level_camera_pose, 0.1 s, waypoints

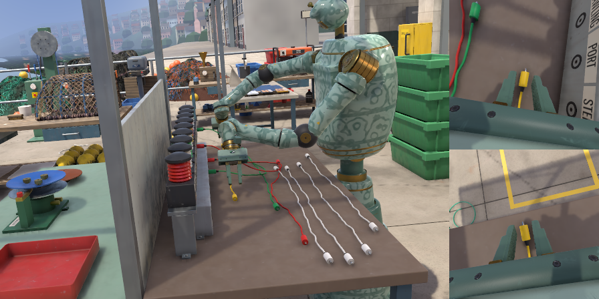R -48 526 2330, -2 82 57, 100 -1 5, 27. L 0 524 1535, 3 82 -57, -100 0 -5, 27. Base. Camera 593, -2 25 97, 100 7 0
R488631833498582557600499505027 L500631634503582443400500495027 B500500500

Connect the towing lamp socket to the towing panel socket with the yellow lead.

R487641831497582557600499506027 L499640633503582443400500495027
